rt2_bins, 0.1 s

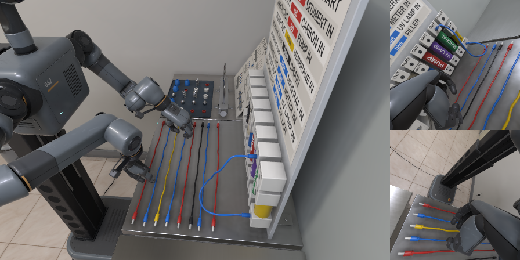R 433 -204 150, 51 1 -86, -78 44 -45, 30, tips 17 23 123, 26 70 125, 6 69 124, -15 70 121. L 522 11 155, 10 18 -98, -94 34 -3, 10, tips 17 -28 108, 26 -65 109, 6 -44 75, -13 -40 67. Base. Camera 666 -666 791, -10 74 -67, 99 11 -3

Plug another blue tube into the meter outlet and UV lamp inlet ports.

0 125 130 128 133 132 121 176 128 128 128 128 128 128 128 128 128 128 128 128 138 131 117 121 131 143 229 128 128 128 128 128 128 128 128 128 128 128 128 128 128 128
